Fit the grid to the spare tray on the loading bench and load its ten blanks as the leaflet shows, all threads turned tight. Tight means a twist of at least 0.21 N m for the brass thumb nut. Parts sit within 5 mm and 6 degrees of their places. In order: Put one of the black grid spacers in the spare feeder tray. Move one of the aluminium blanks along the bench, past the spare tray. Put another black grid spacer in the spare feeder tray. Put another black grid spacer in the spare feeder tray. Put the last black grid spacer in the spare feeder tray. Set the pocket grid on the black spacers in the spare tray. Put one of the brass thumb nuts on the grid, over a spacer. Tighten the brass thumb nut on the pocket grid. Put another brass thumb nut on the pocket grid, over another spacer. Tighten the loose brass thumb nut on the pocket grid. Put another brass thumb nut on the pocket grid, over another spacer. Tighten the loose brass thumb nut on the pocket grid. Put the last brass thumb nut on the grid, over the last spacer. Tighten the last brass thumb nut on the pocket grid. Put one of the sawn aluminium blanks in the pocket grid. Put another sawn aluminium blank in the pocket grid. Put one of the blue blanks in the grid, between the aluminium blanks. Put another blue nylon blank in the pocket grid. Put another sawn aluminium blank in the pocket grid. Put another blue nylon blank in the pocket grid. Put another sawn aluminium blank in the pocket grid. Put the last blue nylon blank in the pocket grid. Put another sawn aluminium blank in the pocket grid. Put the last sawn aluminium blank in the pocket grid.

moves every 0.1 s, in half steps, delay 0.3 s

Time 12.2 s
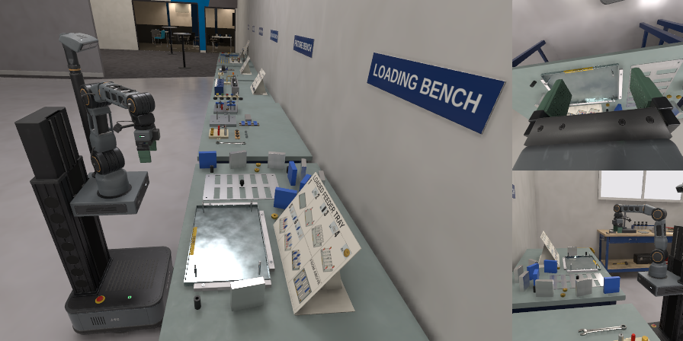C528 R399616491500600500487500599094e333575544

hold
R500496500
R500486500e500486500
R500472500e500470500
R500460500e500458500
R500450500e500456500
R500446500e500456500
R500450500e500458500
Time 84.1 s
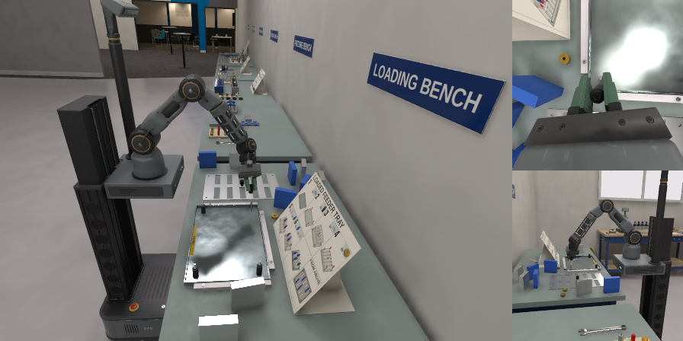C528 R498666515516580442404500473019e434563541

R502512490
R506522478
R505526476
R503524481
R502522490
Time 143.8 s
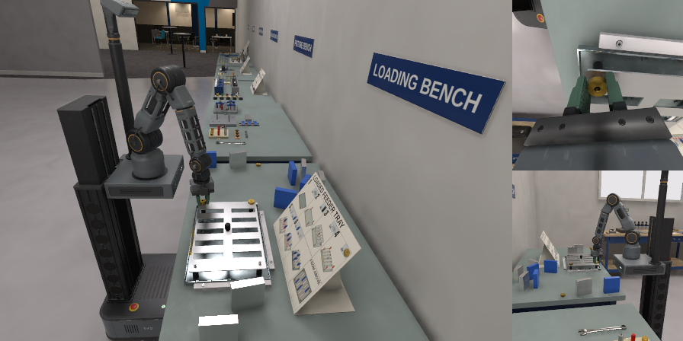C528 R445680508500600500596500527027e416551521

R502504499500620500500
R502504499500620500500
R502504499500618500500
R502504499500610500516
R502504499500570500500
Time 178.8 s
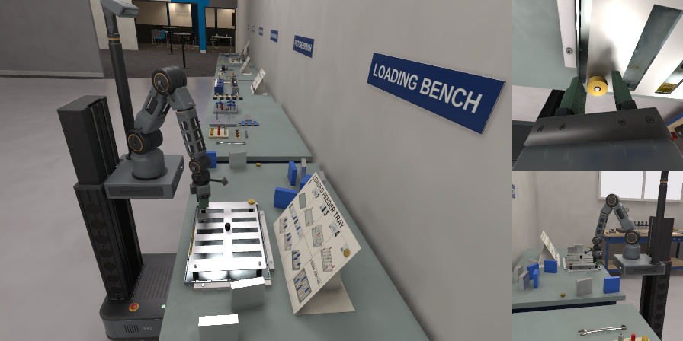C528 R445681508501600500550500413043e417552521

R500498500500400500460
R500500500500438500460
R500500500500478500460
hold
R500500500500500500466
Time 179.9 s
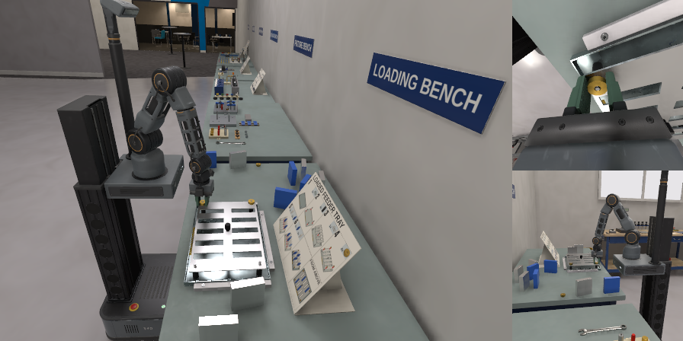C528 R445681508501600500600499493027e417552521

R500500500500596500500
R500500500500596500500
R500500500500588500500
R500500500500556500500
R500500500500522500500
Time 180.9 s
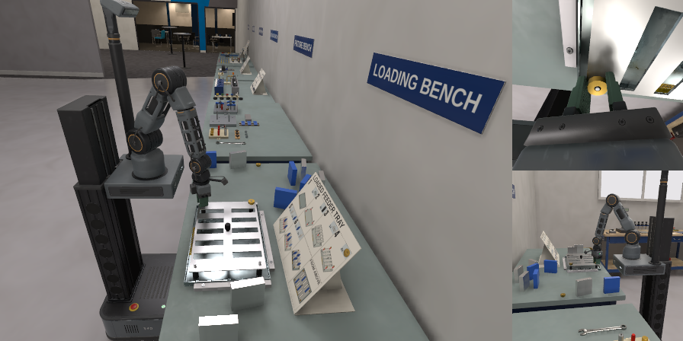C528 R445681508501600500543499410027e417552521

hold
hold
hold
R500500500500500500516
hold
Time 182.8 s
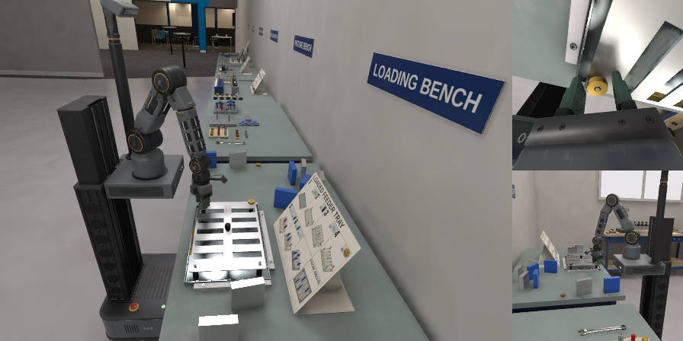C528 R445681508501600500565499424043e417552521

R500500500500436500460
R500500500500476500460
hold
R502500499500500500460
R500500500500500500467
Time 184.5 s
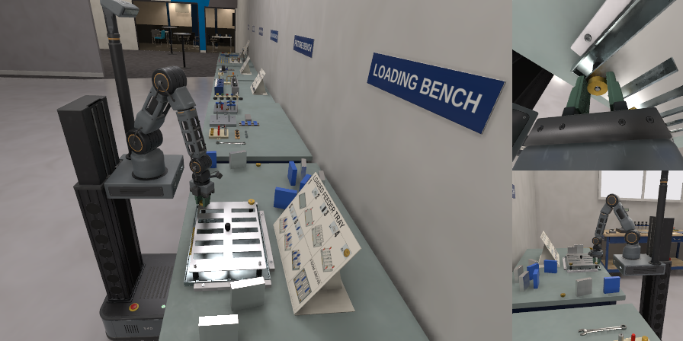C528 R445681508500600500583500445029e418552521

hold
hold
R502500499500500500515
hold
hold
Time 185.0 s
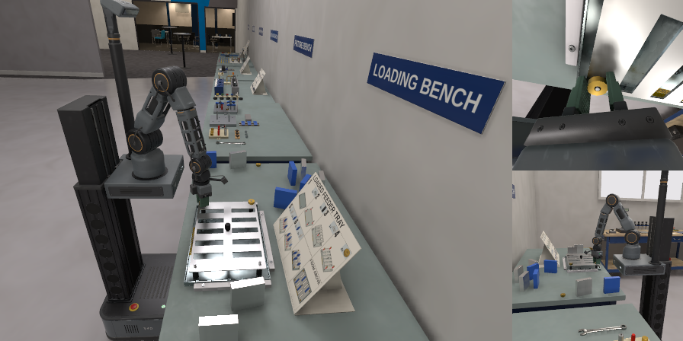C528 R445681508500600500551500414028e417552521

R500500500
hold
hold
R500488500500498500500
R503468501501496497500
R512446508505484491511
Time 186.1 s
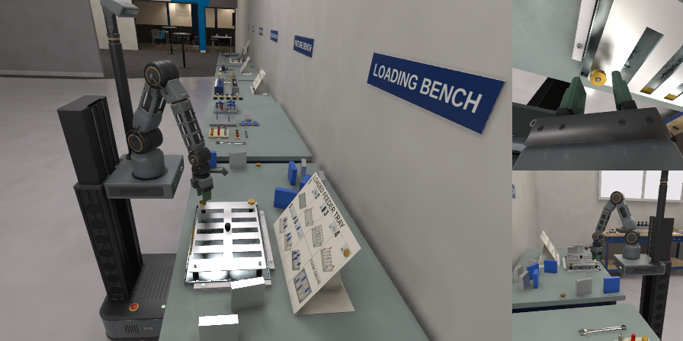C528 R447671510506600504562500421043e408547525

R515474511510478494500
hold
R501498502
hold
hold
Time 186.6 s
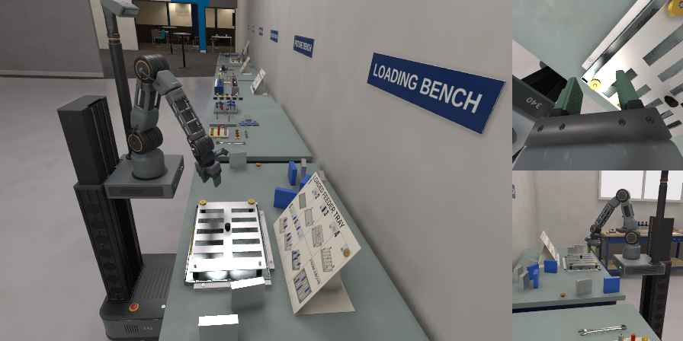C528 R455657516514596522586499450054e400543528

B503500500
B511500500
B523500501
R504502500 B535500502
B546500503
B555500503
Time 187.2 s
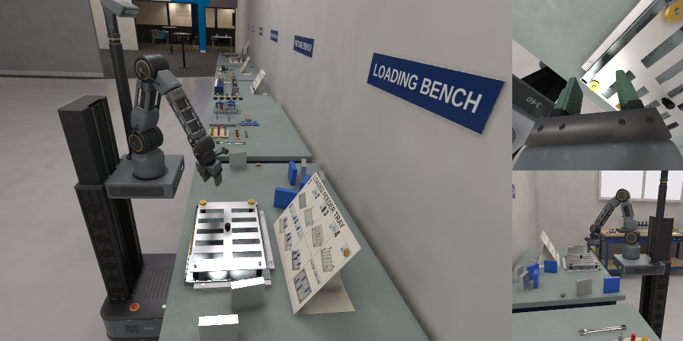C528 R456657516514596523587499450054e401543528

B561500503
B565500504
B566500504
B565500504
B561500504
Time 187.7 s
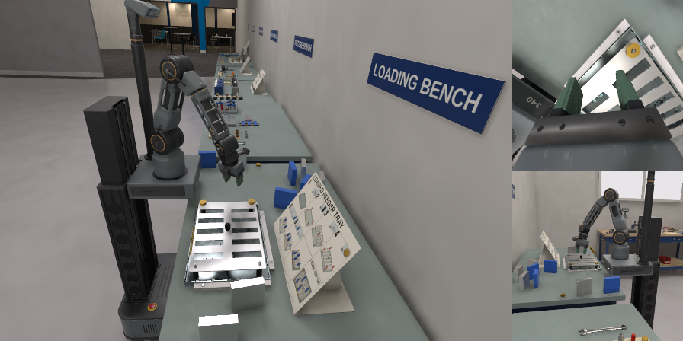C528 R482657519514596523587499451054e426543530

B554500504
B545500503
B534500502
B523500501
B511500500
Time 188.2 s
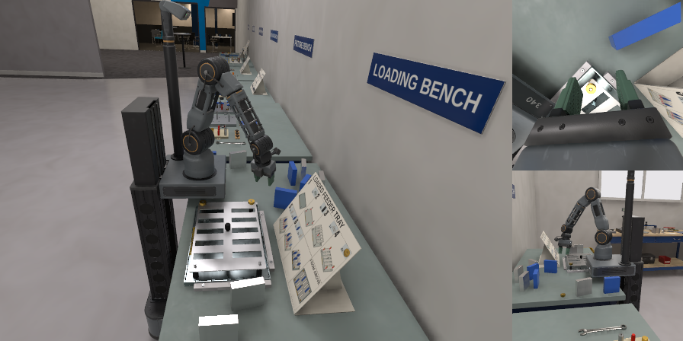C528 R515657523513596523588499452054e459543533

hold
hold
hold
hold
R520498507504492498500
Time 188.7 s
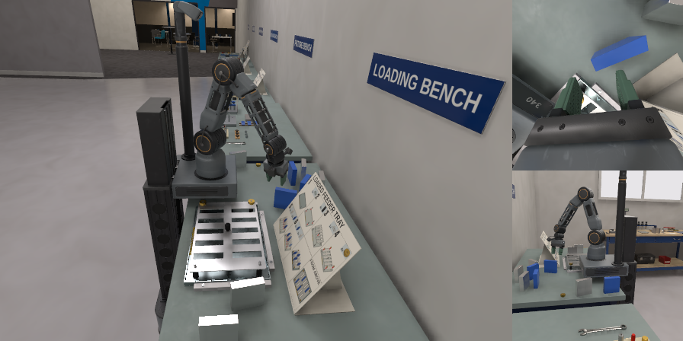C528 R526657524513596523588499452054e470543535

R543498515509482496500
R573498524515470494500
R592496529518462492500
R607492534523456493500
R613492538526452496500
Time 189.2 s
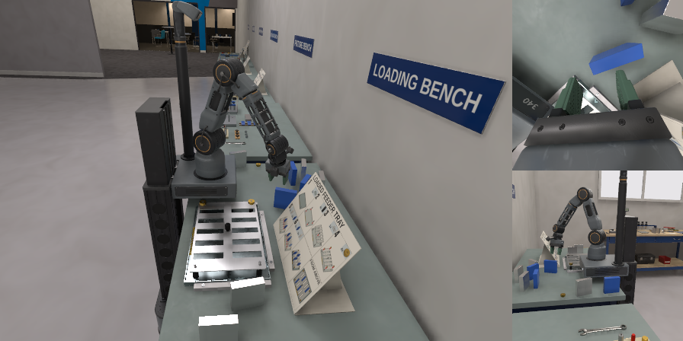C528 R530657526513595527591500458054e473545534

R616494539527450497500
R613496538525452498500
R610502535526454500500
R603512533525456503500
R589532528521460504500
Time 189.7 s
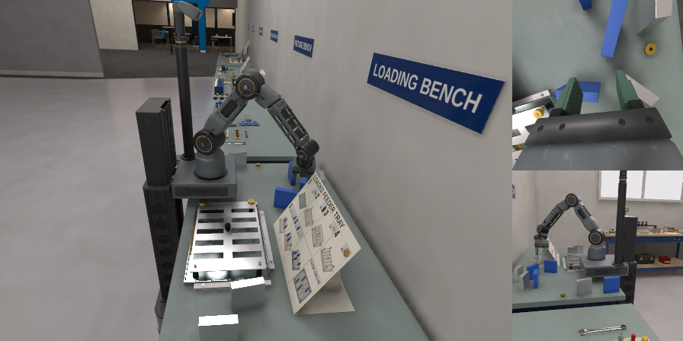C528 R557655534502587549600500497054e495557530

R577550524517466504500
R560568519515474505500
R542588513510482504500
R525594507507490501500
R510576504
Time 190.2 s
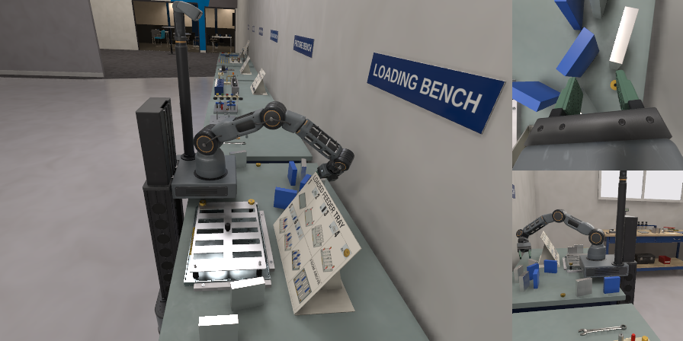C528 R582660542478576561594499535054e519587529

R503550501
R500524500500500500500
hold
hold
hold
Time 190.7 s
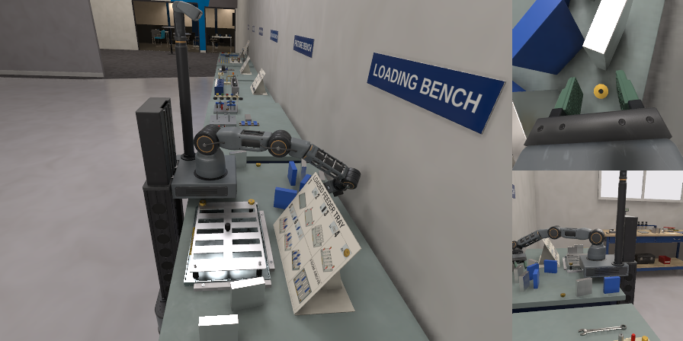C528 R588680544470572563590499543054e526614529

hold
R502500499
hold
R502500499
hold
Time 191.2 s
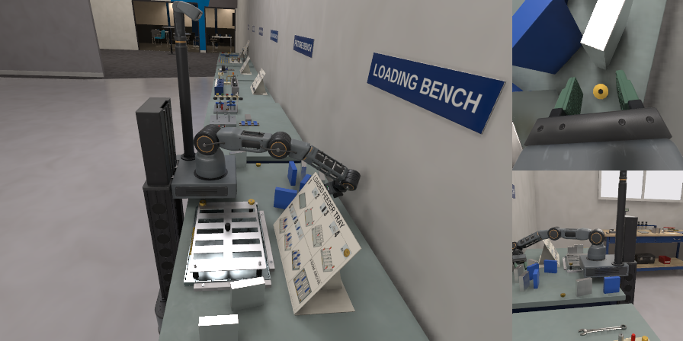C528 R589681544470572563590499544054e526615529

hold
R500520500
R500538500500500500460
R498544501500500500460
R497536499500500500460
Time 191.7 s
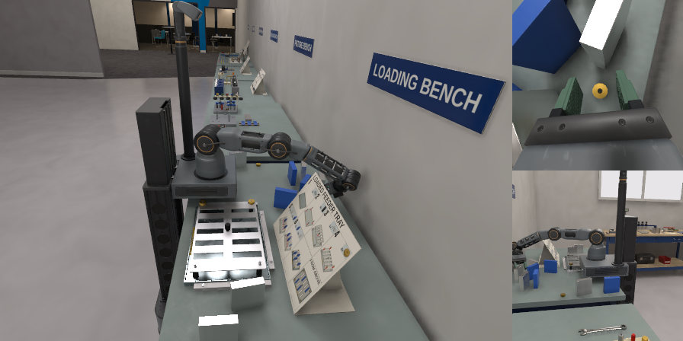C528 R589681544470572563590499544054e526616529

R499522498
R502508499500500500460
R500500500499500498462
hold
R500500500500500500500
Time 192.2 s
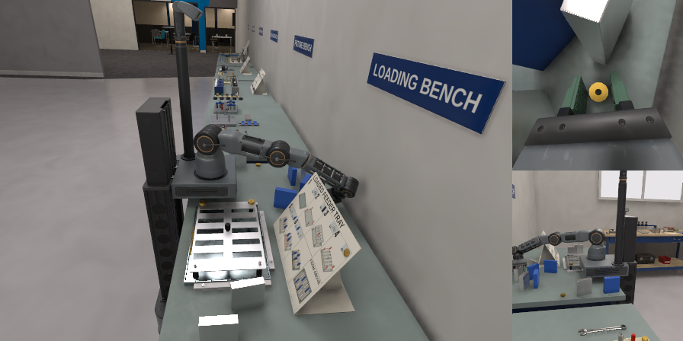C528 R589690544470572563590499544034e526626529

hold
hold
hold
R500474500
R500442500
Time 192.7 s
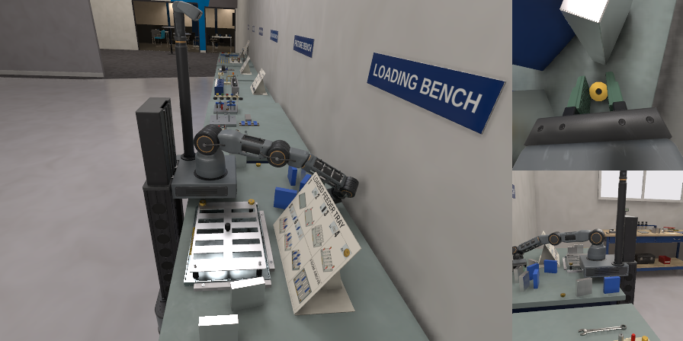C528 R589690544470572563590499544027e526625529

R500406500
R500388500
R500374500
R497372499
R485372491500498500500
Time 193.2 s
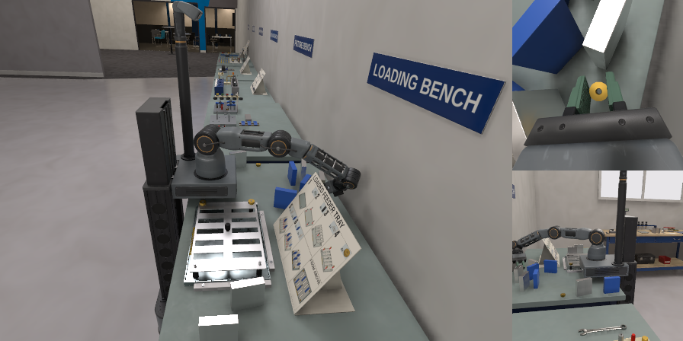C528 R589672544471572563590499543027e525608529

R470378480501494502500
R449392465501490502500
R429412449501486502500
R409432438500482500500
R400452431500480500500
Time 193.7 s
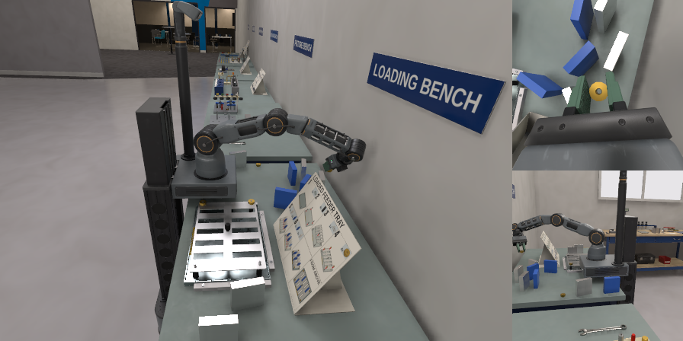C528 R584643541469572562589499546027e520590529

R394468427501478502500
R393480425499478503500
R393484421498478501500
R396484416498476501500
R402486409501476502500
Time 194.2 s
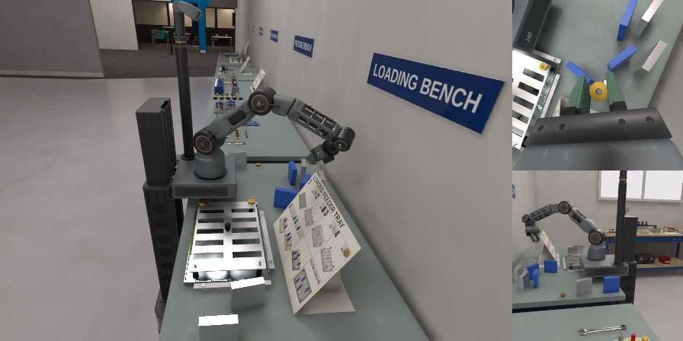C528 R559628524460572556580498559027e506568525

R407488402501476502500
R418490396498476501500
R426492390498476501500
R436494382500476500500
R444496376501474502500
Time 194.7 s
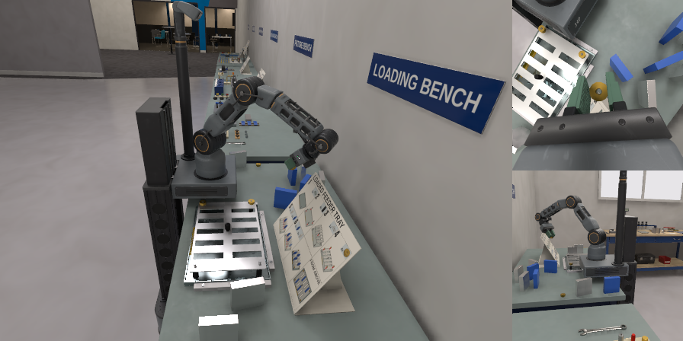C528 R533625501449572547567499574027e492558519

R453498372499474503500
R463502370498476501500
R471504367498478501500
R475506366500476500500
R478518368500476500500
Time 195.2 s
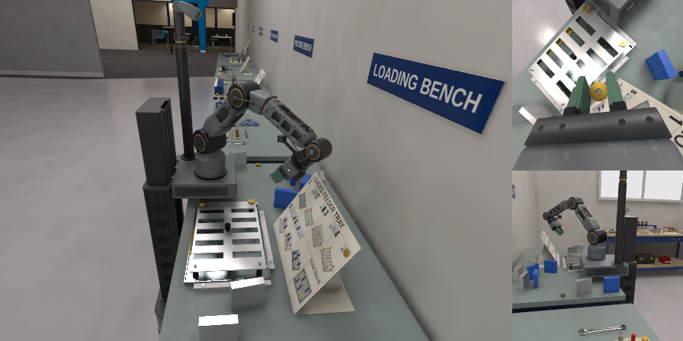C528 R518623470440572535550499587027e488560509

R478534373498478501500
R478560386498480501500
R484584405498484501500
R489608433498488501500
R493624462500492500500
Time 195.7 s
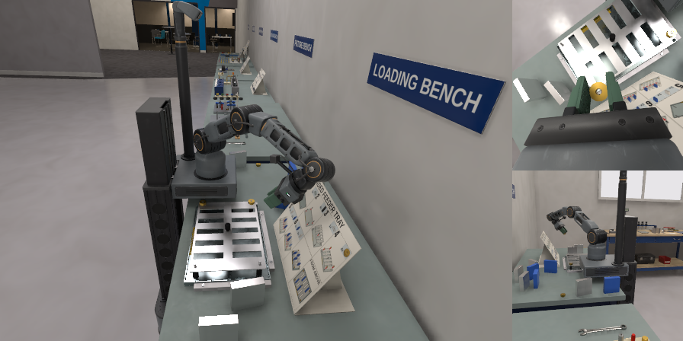C528 R511627437435572523532499595027e491577493

R496628484
R500620494
R501596497
R500568500
R500534500
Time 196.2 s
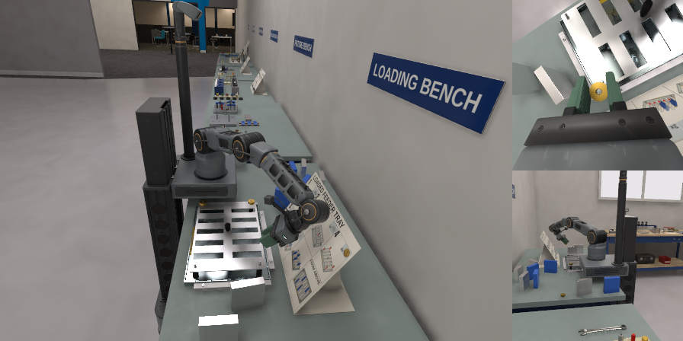C528 R509656424433572518525499597027e494599483

hold
hold
hold
R487508505
R475516508
R473520509
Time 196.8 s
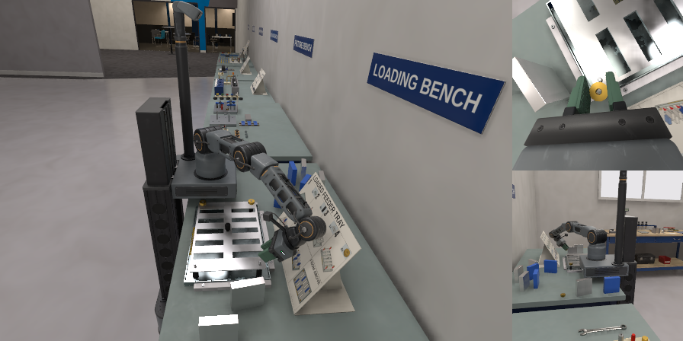C528 R509668424433572518525499597027e495608481

R483520505
R491520504
R496520502
R500512500
hold
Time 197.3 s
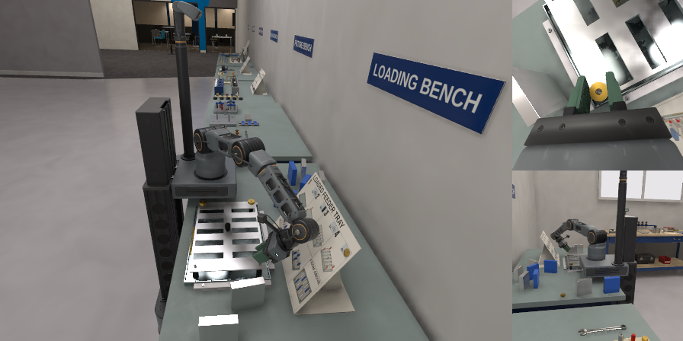C528 R504672426433572518525499597027e493603481

hold
hold
R500504500
R500510500501500502527
hold
hold
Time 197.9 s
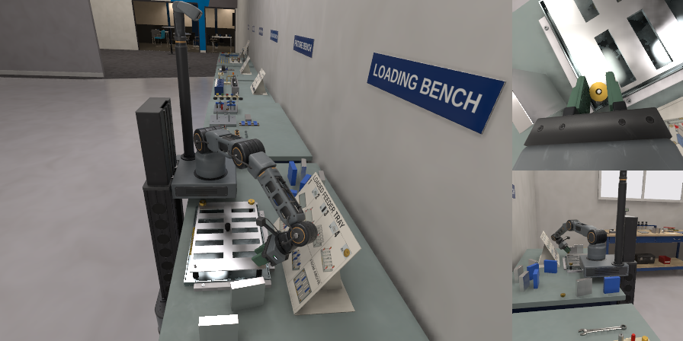C528 R504675426433572518525500597027e493605481

hold
hold
hold
hold
hold
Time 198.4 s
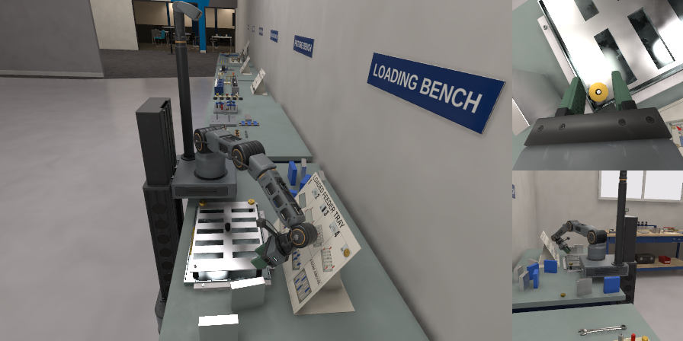C528 R504676426433572518525499597047e494606480

R500482500499494498500
R499466498498484494500
R502468495498460484500
R503484492500434474500
R505494491502420469500
R506496493506416467500
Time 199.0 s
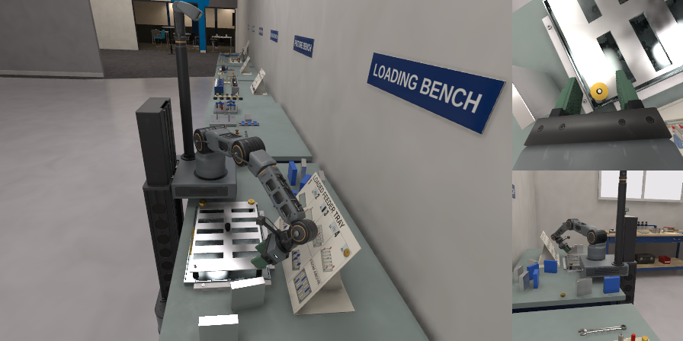C528 R504673425433573514520500598054e493601482

R507498495513416469500
R507500497516416472500
R508502499520416474500
R507500501523416477500
R507498501527416482500
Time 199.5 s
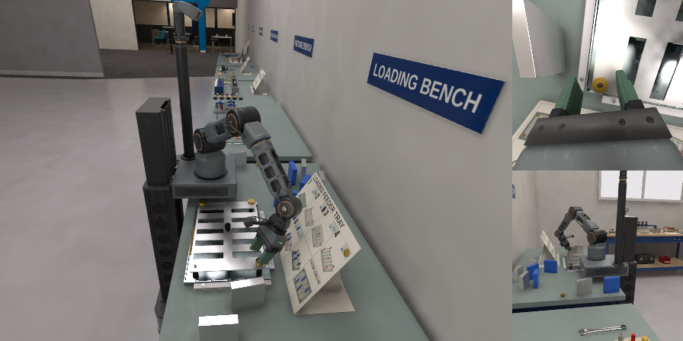C528 R505671423459589478452499588054e487576490

R505498502529416486500
R503500503531418491500
R502500506531424496500
R500500506523438499500
R500500504515456500500
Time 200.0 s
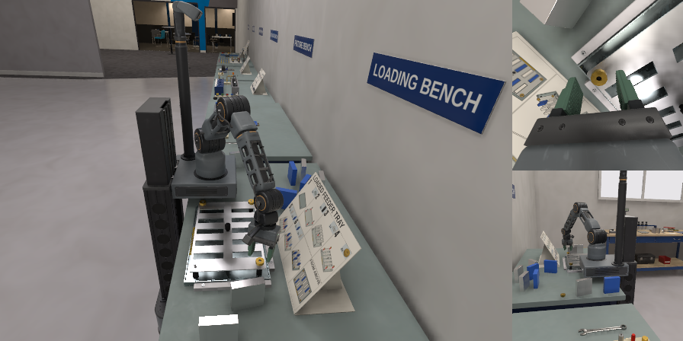C528 R507671424494598482404500529054e478569491

R499500503509476501500
hold
hold
hold
R500518500
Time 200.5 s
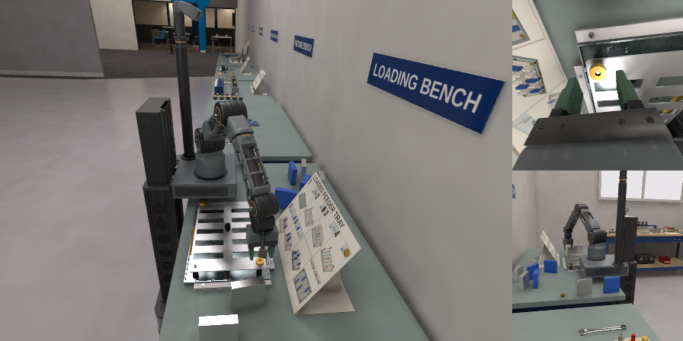C528 R507671425500600500402500481054e477572487

R500536500
R502544499
R501536497500500500460
R500522500500500500460
R500506500500500500460
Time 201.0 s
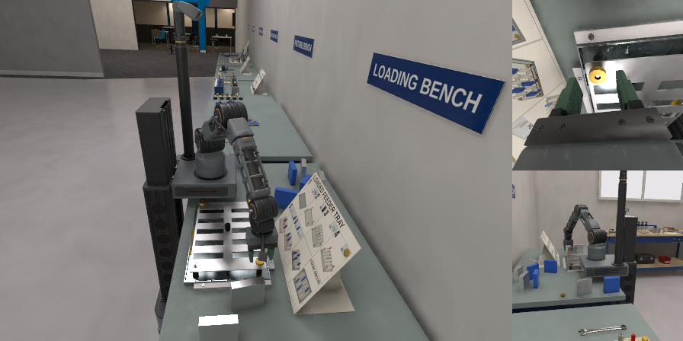C528 R507675425500600500402500481054e478574486

R500500500500500500460
R500500500500500500461
hold
R500500500500508500500
R500500500500548500500
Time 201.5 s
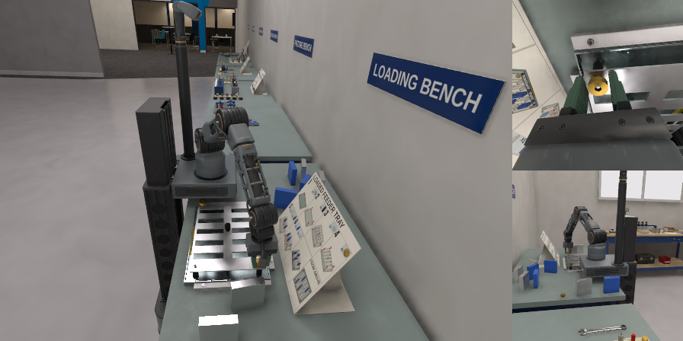C528 R507680424500600500402500481031e478577484

R502500499500590500500
R502500499500610500500
R502500499500614500500
R502500499500614500500
R502500499500614500500
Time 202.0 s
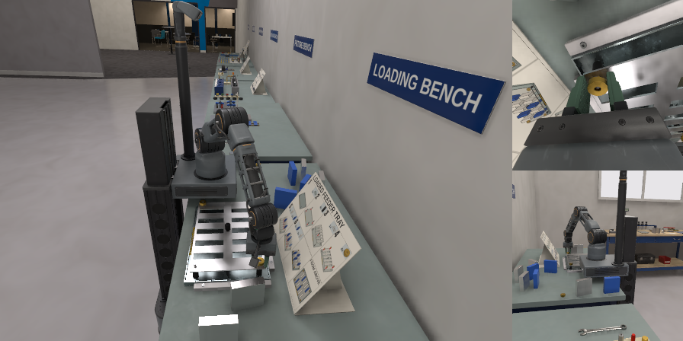C528 R507680424500600500403500524029e478577484

R502500499500616500500
R502500499500616500500
R502500499500616500500
R502500499500614500500
R502500499500614500500
